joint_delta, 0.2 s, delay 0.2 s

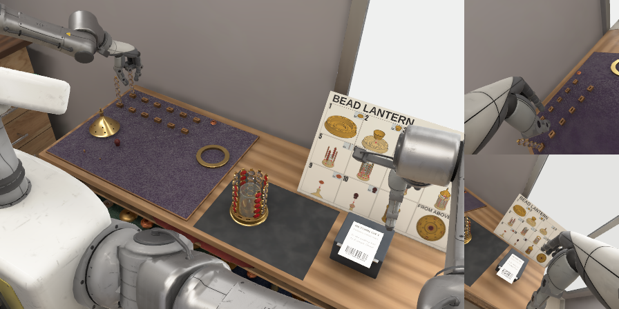R joints 62 121 -61 109 -71 51 -172, 474 -499 322, 0 0 -100, 100 0 0, 104, tips 9 -10 133, 25 112 135, 6 113 135, -11 113 131. L joints 103 75 -121 101 82 -24 39, 720 368 172, 1 -1 -100, -96 29 -1, 9, tips 16 -33 134, 17 -69 135, 7 -47 80, -11 -43 71. Torso joints 680. Base. Camera -176 -509 939, 65 37 -67, 50 -86 2

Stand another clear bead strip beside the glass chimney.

R500500501499500502500500t500500500i500500500m500500500r500500500 L459485488374525490544501t499501500i500500500m500500500r500500500 B500500500
